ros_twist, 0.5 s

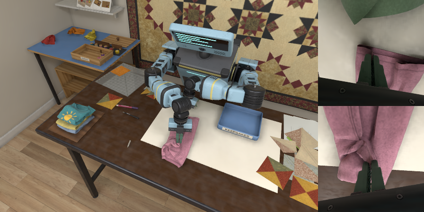R 619 60 55, 19 8 -98, -38 93 0, 4. L 409 -10 31, 23 -12 -96, -5 99 -14, 3. Base. Camera 1247 284 900, -65 -35 -68, -46 89 -1

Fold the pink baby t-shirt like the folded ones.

right_twist: {linear: {x: 0.006, y: -0.009, z: -0.022}, angular: {x: -0.16, y: -0.02, z: 0.43}}
right_gripper: {position: 0.000}
left_twist: {linear: {x: 0.000, y: 0.000, z: 0.000}, angular: {x: 0.00, y: 0.00, z: 0.00}}
left_gripper: {position: 0.000}
cmd_vel: {linear: {x: 0.000, y: 0.000}, angular: {z: 0.000}}
